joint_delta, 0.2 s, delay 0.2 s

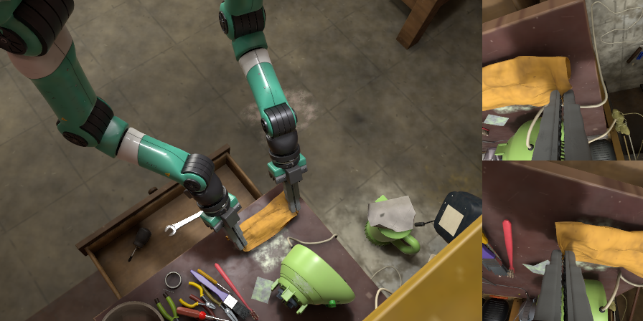R joints -34 -4 83 -18 -48 32, 330 -45 544, 55 10 -83, -17 99 0, 2. L joints -15 -9 87 -3 -44 5, 336 116 544, 55 -12 -82, 21 98 1, 3. Torso joints 294. Base. Camera 513 -270 1663, -28 29 -91, 61 79 6

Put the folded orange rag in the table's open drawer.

R486414571493513511500 L398438544420507640502
